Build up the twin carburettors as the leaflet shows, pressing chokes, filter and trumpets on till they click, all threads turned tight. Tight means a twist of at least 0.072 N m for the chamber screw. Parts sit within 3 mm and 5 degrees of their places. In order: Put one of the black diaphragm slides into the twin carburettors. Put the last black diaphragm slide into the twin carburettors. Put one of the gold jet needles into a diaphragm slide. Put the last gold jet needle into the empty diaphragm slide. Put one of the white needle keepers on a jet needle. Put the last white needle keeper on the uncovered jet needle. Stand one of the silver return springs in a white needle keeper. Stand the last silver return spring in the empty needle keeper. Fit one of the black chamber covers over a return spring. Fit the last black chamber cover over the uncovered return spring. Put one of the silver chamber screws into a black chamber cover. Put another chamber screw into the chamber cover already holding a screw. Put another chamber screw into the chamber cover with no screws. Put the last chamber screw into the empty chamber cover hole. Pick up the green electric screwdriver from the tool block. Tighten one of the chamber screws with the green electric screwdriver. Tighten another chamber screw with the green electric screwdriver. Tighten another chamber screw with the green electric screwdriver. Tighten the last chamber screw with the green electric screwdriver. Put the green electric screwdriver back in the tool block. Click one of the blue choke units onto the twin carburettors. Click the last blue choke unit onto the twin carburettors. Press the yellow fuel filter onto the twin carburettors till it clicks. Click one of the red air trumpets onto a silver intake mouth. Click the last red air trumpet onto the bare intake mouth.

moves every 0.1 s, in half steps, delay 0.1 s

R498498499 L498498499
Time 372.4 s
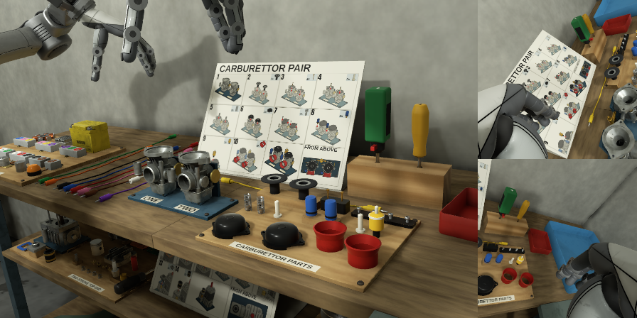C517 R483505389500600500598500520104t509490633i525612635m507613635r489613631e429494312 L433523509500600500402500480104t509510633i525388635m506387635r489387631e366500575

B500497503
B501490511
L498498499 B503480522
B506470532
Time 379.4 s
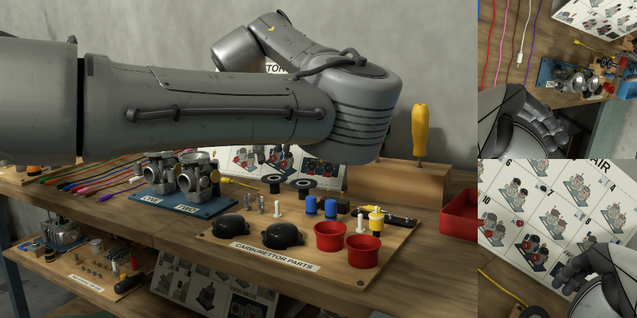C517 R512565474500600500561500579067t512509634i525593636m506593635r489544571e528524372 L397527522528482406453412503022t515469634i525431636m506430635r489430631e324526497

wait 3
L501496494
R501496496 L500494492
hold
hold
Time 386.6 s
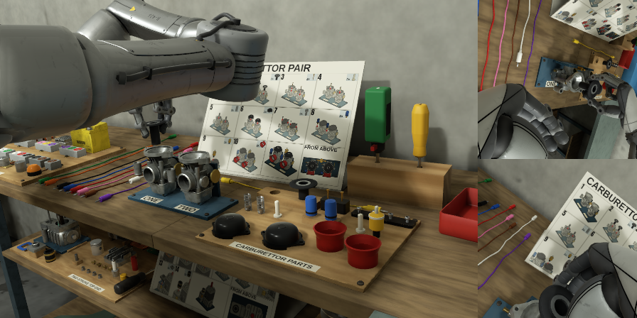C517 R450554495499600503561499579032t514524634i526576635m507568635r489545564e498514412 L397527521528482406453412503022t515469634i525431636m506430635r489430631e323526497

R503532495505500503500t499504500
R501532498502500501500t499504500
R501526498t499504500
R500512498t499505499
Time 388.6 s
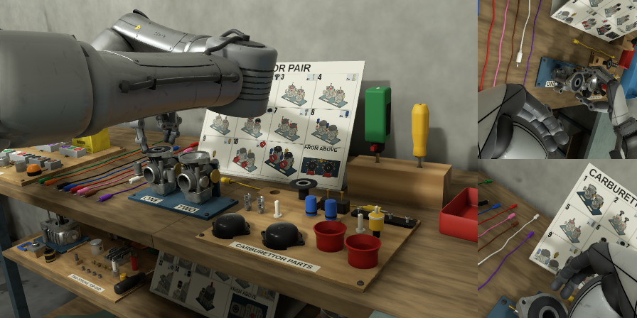C517 R450561495497600506561497579065t512509634i526591636m507590636r489543570e499518411 L397527521528482406453412503022t515469634i525431636m506430635r489430631e323526497

Rt500501500
Rt500502500
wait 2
R512484491t500499500i500501500m500502500
R529472485e521494485
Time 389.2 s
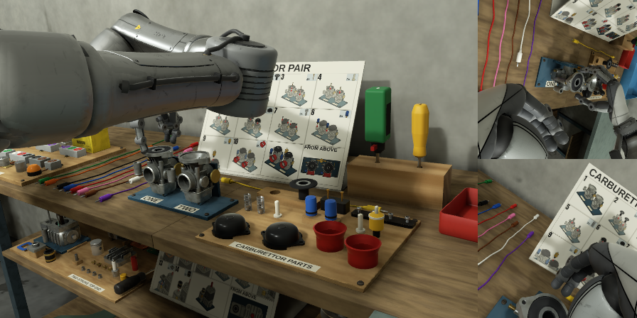C517 R450561495497600506561497579065t512510634i526591636m507591636r489543571e499518411 L397527521528482406453412503022t515469634i525431636m506430635r489430631e323526497

R557476474e536500471
R582492463498500499500e553502454
R595498460e558502444
R597498460498500499500e559504438
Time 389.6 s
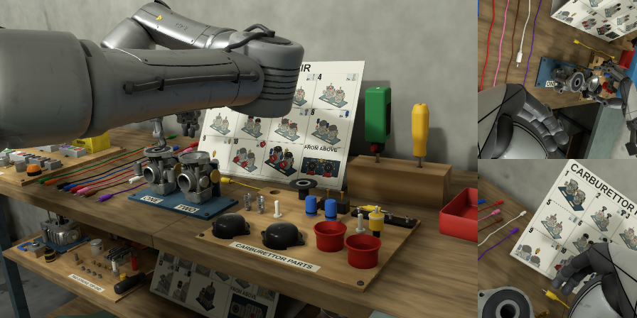C517 R467557489498600505561497579067t512509634i526592636m507593636r489543571e511517400 L397527521528482406453412503022t515469634i525431636m506430635r489430631e323526497

R595498458e556504435
R593500459498500499500e550502436
R593500461e544500438
R595502460498500499500e540504437
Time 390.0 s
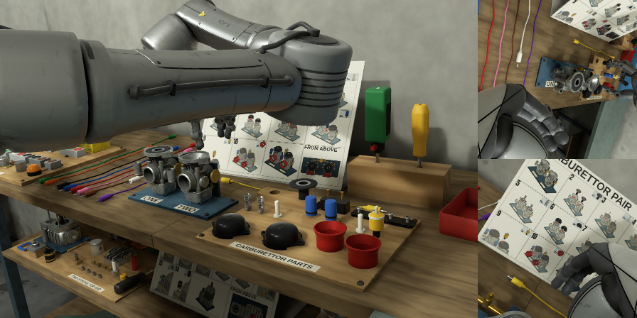C517 R487557480499600504561498579067t512509634i526592636m507593636r489543571e522517386 L397527521528482406453412503022t515469634i525431636m506430635r489430631e323526497

R597508460496500499500
R595514458
R593518459
R591518461498500499500
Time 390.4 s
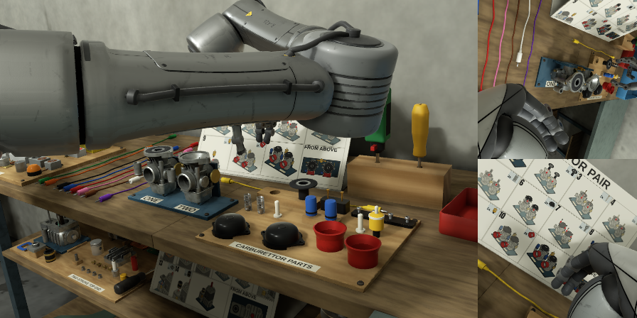C517 R505560473499600502561499579067t512509634i526592636m507593636r489543571e528517375 L397527521528482406453412503022t515469634i525431636m506430635r489430631e323526497

R589520461
R582520465
R561516473
R541510482
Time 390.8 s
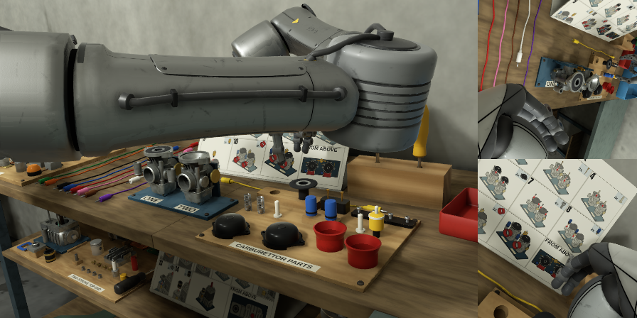C517 R524565465500600500561500579067t512509634i526592636m507593636r489543571e533518359 L397527521528482406453412503022t515469634i525431636m506430635r489430631e323526497

R520504489500500498500
R505500495
hold
hold
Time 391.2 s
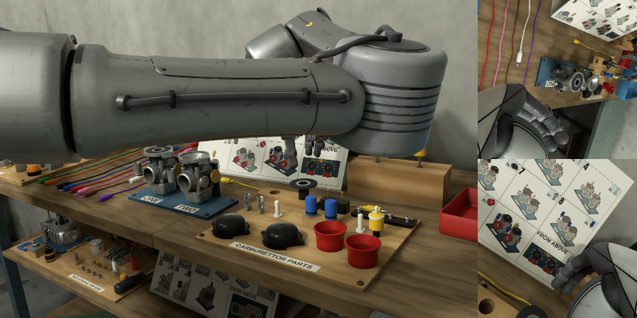C517 R527565463500600500561500579067t512509634i526592636m507593636r489543571e534518358 L397527521528482406453412503022t515469634i525431636m506430635r489430631e323526497

R500522498500502500500e496522507
R497548497
R497562497
R498562499
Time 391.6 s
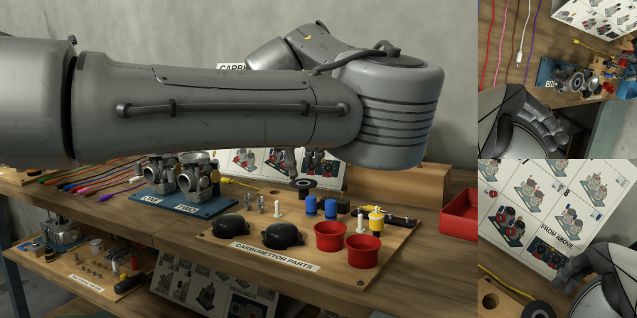C517 R527574463500600500561500579067t512509634i526592636m507593636r489543571e533523358 L397527521528482406453412503022t515469634i525431636m506430635r489430631e323526497

R500552498
R501538496
R499520496
hold
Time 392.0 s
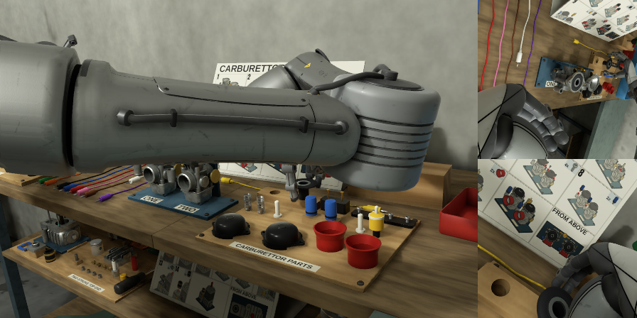C517 R527583463500600500561500579067t512509634i526592636m507593636r489543571e532528358 L397527521528482406453412503022t515469634i525431636m506430635r489430631e323526497

hold
hold
Rt501504500i500497500m500496500
Rt501505500i500495500m500495500
Rt501505500m500495500
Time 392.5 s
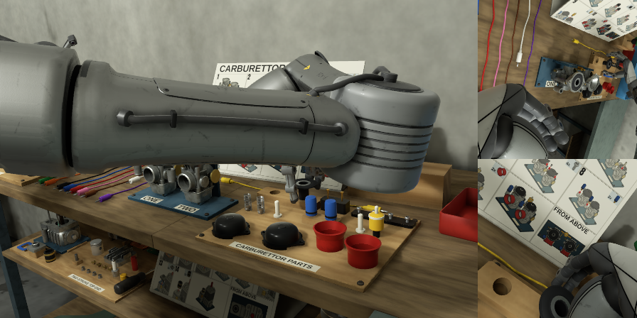C517 R526583463500600500561500579062t512512634i526590636m507590636r489543571e532528358 L397527521528482406453412503022t515469634i525431636m506430635r489430631e323526497

Rt501505500i500495500m500495500
Rt501504500i500495500m500495500
Rt501504500i500495500m500495500
Rt501504500i500495500m500495500
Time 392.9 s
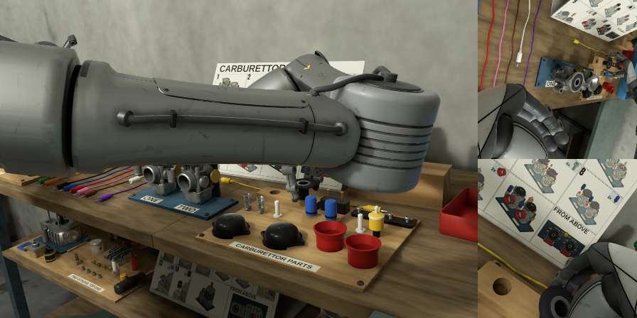C517 R526583463500600500561500579051t513517634i526584636m507584636r489543571e532528358 L397527521528482406453412503022t515469634i525431636m506430635r489430631e323526497

Ri500495500m500494500
Rt501504501i500494500m500494500
Ri500494500m500494500
Rt501504500i500494500m500494500
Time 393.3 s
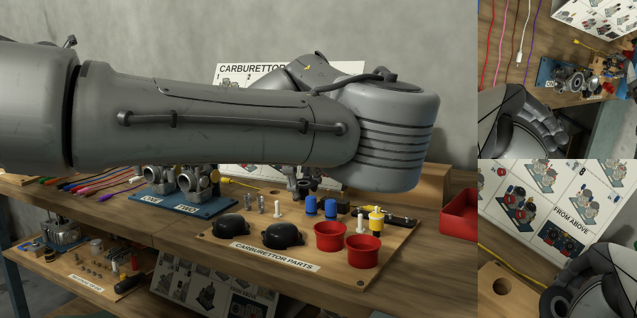C517 R526583463500600500561500579039t514521634i526577636m507577636r489543571e532528358 L397527521528482406453412503022t515469634i525431636m506430635r489430631e323526497

Rt501505500i500494500m500494500
Rt500501500i499500500m500494500
Rm500494500
Rm500494500
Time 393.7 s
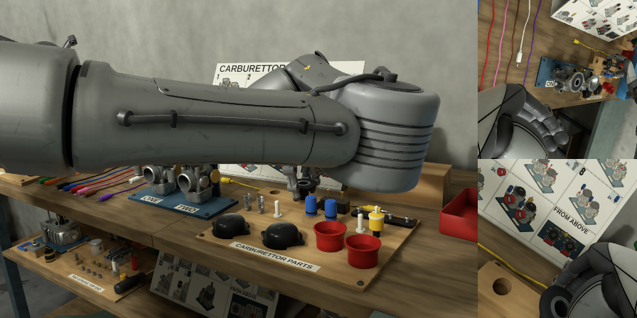C517 R526583463500600500561500579035t514521635i525576636m507570636r489543571e532528358 L397527521528482406453412503022t515469634i525431636m506430635r489430631e323526497

Rt501505499i500496499m500499499
Rt501510498i500494499m499498498r500500498
Rt501510498i500495499r500500497
Rt501507499r500500497
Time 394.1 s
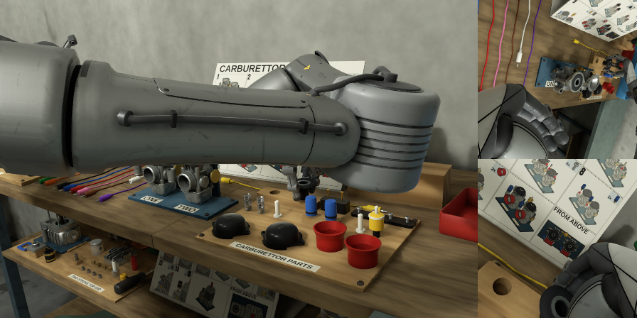C517 R526583463500600500561500579031t514524634i526574635m506568635r489544570e532528358 L397527521528482406453412503022t515469634i525431636m506430635r489430631e323526497

Rt500506499r500500497
Rt500505500r500500497
hold
Rt500506500r500501497
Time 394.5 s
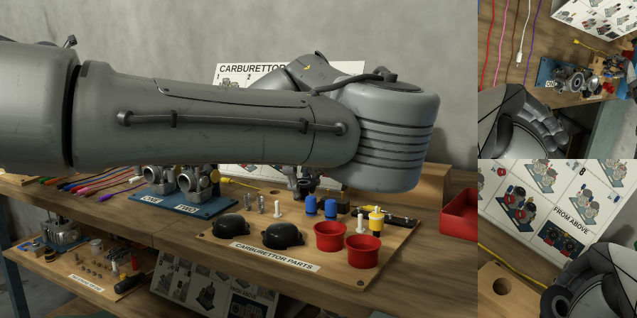C517 R526583463500600500561500579032t514523634i526574635m506568635r489544566e532528358 L397527521528482406453412503022t515469634i525431636m506430635r489430631e323526497

R500490498t500507499
R501474498
R500454498
R497438497t500506499r500501500
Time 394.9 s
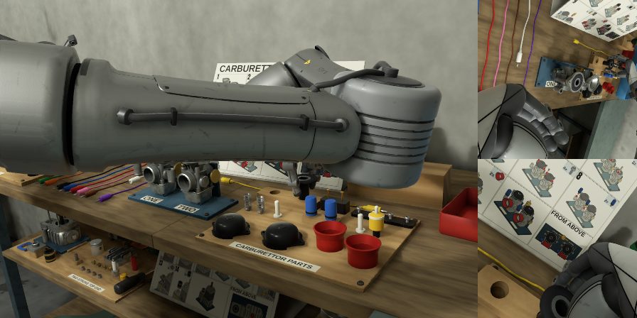C517 R526578464500600500561500579031t514524634i526574635m506568635r489545564e533525358 L397527521528482406453412503022t515469634i525431636m506430635r489430631e323526497

R482432502t500506499
R453428510t500506499
R428434518t500506499
R415440521t499506499e483484556
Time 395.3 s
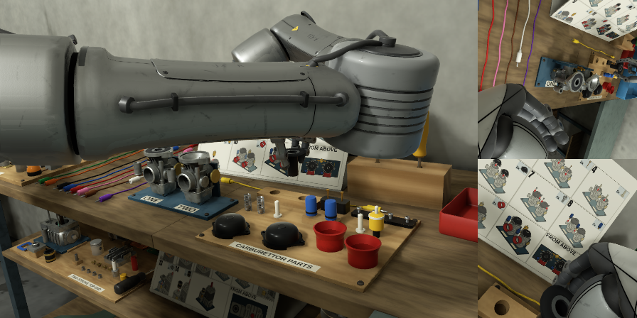C517 R518563466500600500562499579031t514524634i526574635m506568635r489545564e532518363 L397527521528482406453412503022t515469634i525431636m506430635r489430631e323526497

R407448523499500502500t499506499m501499500
R405456523t499506499
R402466522t499506499
R399476523t499506499
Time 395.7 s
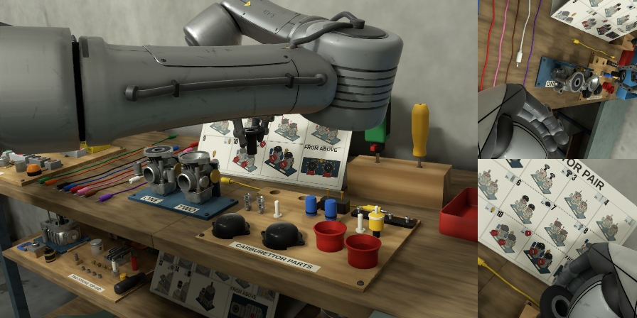C517 R500555471499600500562500579032t514524634i526574635m507569635r489545564e529515373 L397527521528482406453412503022t515469634i525431636m506430635r489430631e323526497

R399486525t499506499
R401494524t499506499
R416498519t499506499e459506560
R439498513t499506499
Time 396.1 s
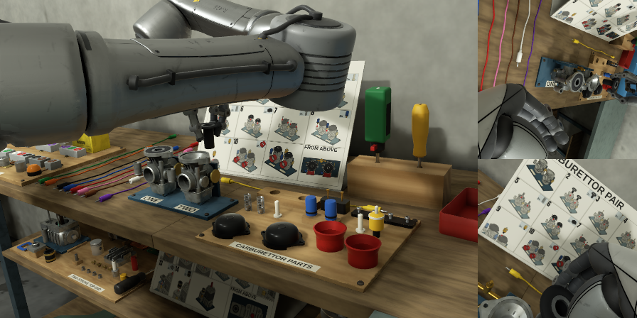C517 R476553477500600500562500579032t514524634i526574635m507569635r489545564e518513392 L397527521528482406453412503022t515469634i525431636m506430635r489430631e323526497

R465498507t499506499
Rt499506499
Rt499506499
Rt499506499
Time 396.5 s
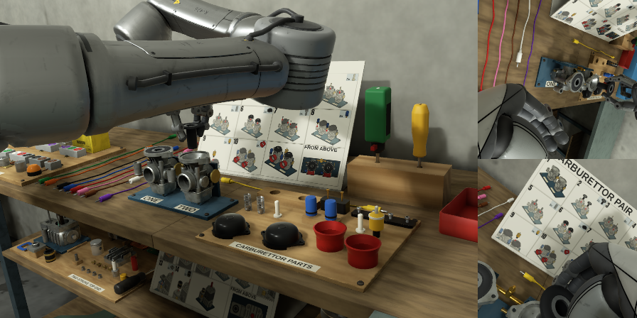C517 R472553479499600500562501579031t514524634i526574635m507569635r489545564e516513395 L397527521528482406453412503022t515469634i525431636m506430635r489430631e323526497

Rt499506499
R499502496504498499500t499506499
R497510495508498498500t499506499
R497520495507500496500t499506499
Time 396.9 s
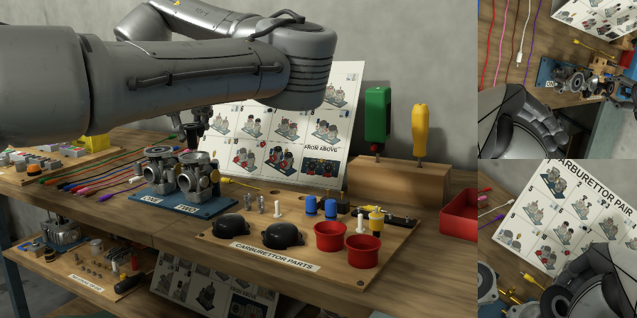C517 R472554479500600502561498579031t514524634i526574635m507569635r489545564e516514394 L397527521528482406453412503022t515469634i525431636m506430635r489430631e323526497

R499532496t499506499
R500534498t499506499
R501528498t499506499
R501518498t499506499
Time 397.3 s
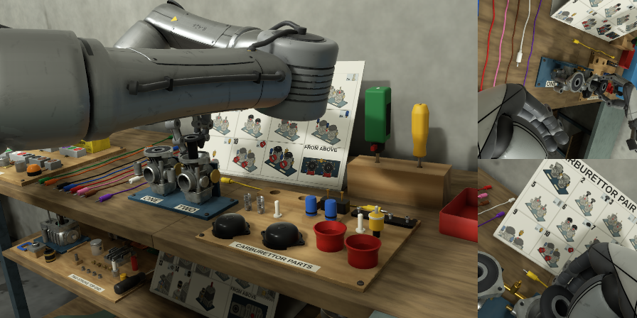C517 R472560479501600504561496579031t514524634i526574635m507569635r489545564e516517394 L397527521528482406453412503022t515469634i525431636m506430635r489430631e323526497

R499508496t499506499
R499500496t499506499
Rt499505499
Rt499505499
Rt499503500i500498500
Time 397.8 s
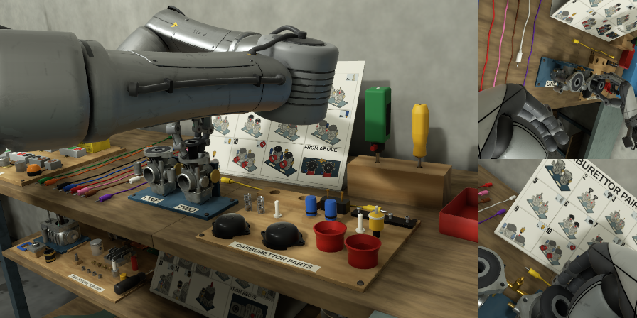C517 R471562478501600504561496579031t514524633i526574635m507569635r489545564e516518393 L397527521528482406453412503022t515469634i525431636m506430635r489430631e323526497

R501496498t500501500i500500501m500500501
Rt500499500i500501500m500501500
hold
Rt500499500i500500499m500501499
Ri500501500m500502500
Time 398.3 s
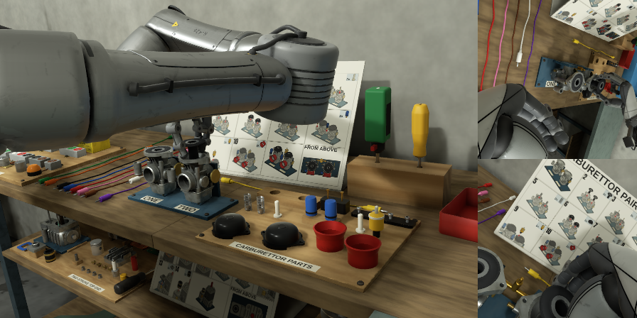C517 R472561479501600504561496579034t514522634i526576636m507570635r489545564e517518393 L397527521528482406453412503022t515469634i525431636m506430635r489430631e323526497

Rt499496500i500506500m500505500
Rt499491500i500509500m500512500r500499504
Rt498489500i500511500m500516500r500499505
Rt498489500i500510500m500516500r500499505
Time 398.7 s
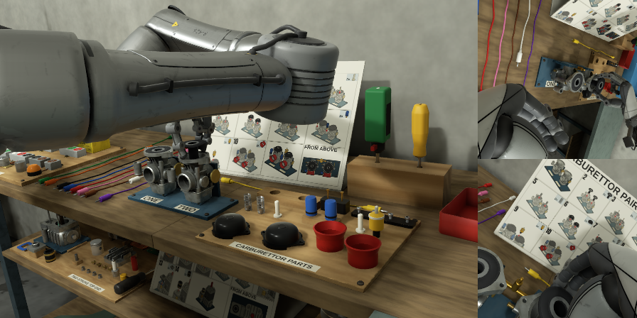C517 R472561479501600504561496579044t513518634i526581635m507576635r489545565e517518393 L397527521528482406453412503022t515469634i525431636m506430635r489430631e323526497

Rr500499504
Rt500497500
Rt500501500
hold
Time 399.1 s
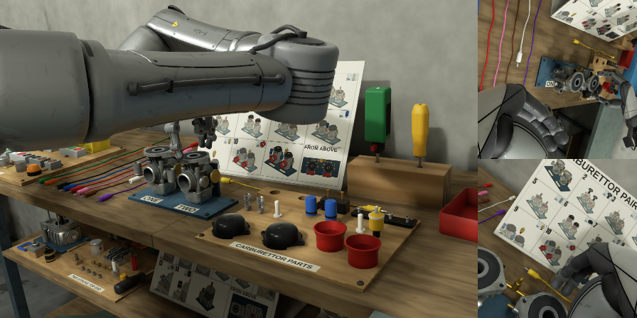C517 R472561479501600504561496579065t512510634i526591635m507591635r489544571e517518393 L397527521528482406453412503022t515469634i525431636m506430635r489430631e323526497

Rt500502500m499500500
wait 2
R499482496
R499470496
R500476498
R501490498
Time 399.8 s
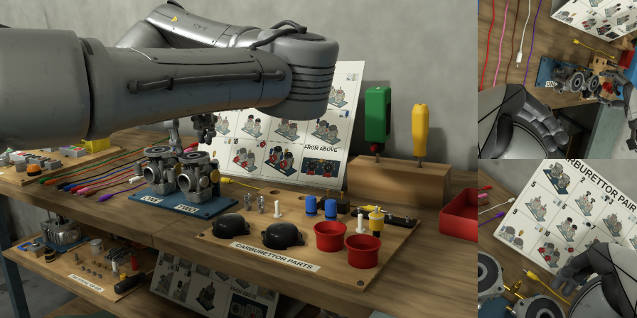C517 R471558478501600504561496579065t512510634i526591635m506591635r489544571e517515394 L397527521528482406453412503022t515469634i525431636m506430635r489430631e323526497

hold
hold
hold
Rt500498501i499504501m500495499
Rt499492501i496511501m499477489
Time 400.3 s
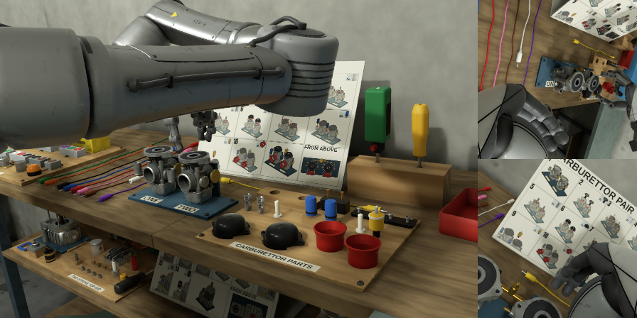C517 R472557478501600504561496579066t512509634i526592636m506590635r489544571e517515394 L397527521528482406453412503022t515469634i525431636m506430635r489430631e323526497

Rt497485500i493516500m499463470
Rt497483499i493516498m500464454
Ri494510498m501479463
Rm501493480
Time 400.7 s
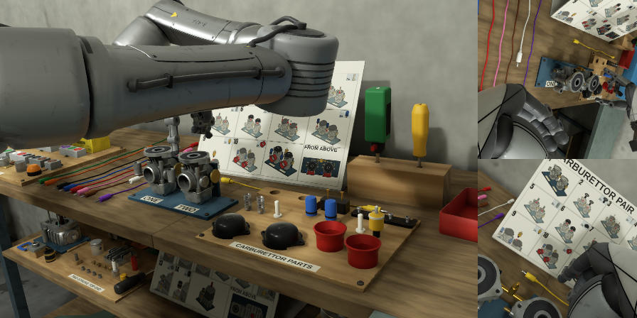C517 R472557478501600504561496579072t509491633i518612635m506548591r489544571e517515394 L397527521528482406453412503022t515469634i525431636m506430635r489430631e323526497

Rm501498492
Rm500500494
R503498497t501503501i500498501
R518498491498500499500t501507501i500495501e504508493
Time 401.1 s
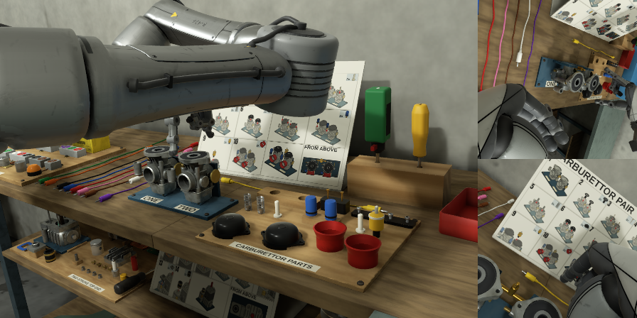C517 R472557479501600504561496579072t509491633i516610635m506547581r489544571e517515394 L397527521528482406453412503022t515469634i525431636m506430635r489430631e323526497

R539498484495500495500t502510501i500492501m500500499
R565500478492500492500t502511500i500490500
R582502474489500488500t502509499i500490499
R592506471488502486500t502509499i500491499
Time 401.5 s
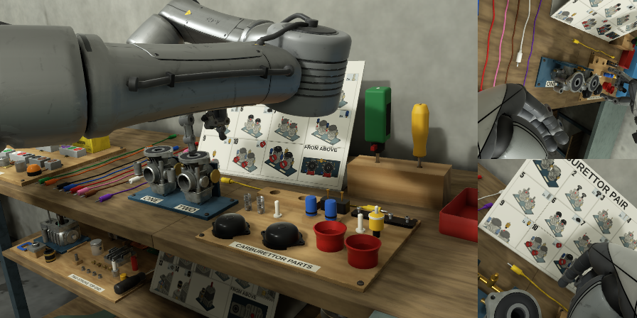C517 R485558474507600498561497579052t511504634i516598636m506547580r489544571e521514387 L397527521528482406453412503022t515469634i525431636m506430635r489430631e323526497

R593510469488502486500t502509500i500491500
R591516469488500486500t502510500i500490500e525500459
R590524472488500486500t502510500i500489500e520506464
R590528472488500486500t502511500i500489500e517506467
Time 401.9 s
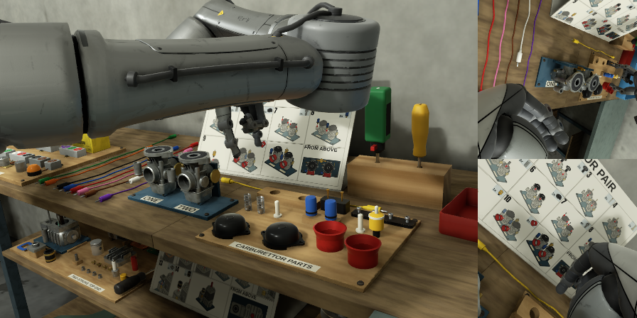C517 R505562468517598489561499579035t513515634i516585635m506547580r489544571e527512378 L397527521528482406453412503022t515469634i525431636m506430635r489430631e323526497

R590528472488500486500t502509500i500489500
R588530472488502484500t501507500i500489500
R587532470488502484500t501506501i500489500
R582530474489500488500t501507501i499495500
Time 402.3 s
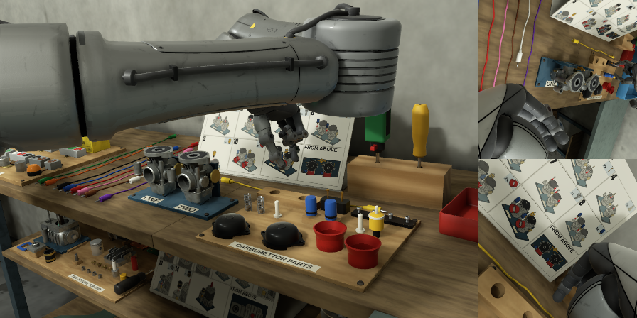C517 R524568462527594479562500579018t514525634i517572636m506547580r489544571e530512371 L397527521528482406453412503022t515469634i525431636m506430635r489430631e323526497

R574526476491500490500t502509500i500495500
R555518480494500491500t500504499i500494499
R534510486496500493500t502518494i504478493m500500498r500500498
R517504492t500501500i500499500m500500501r500500501
